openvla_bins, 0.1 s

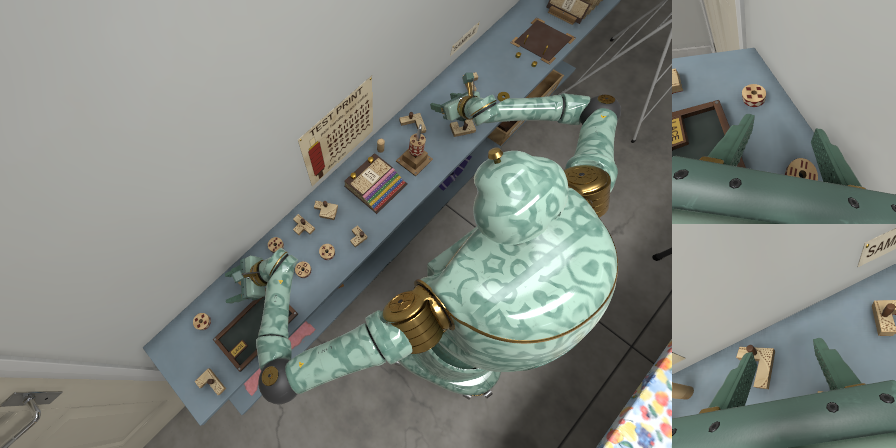R 356 -404 1280, -32 -40 86, 88 -46 11, 67. L -305 183 1121, -78 35 52, -14 -90 41, 67. Base. Camera 1182, -9 -38 -92

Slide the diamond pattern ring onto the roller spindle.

128 128 128 128 128 128 155 113 141 127 128 124 120 156 128 128 128
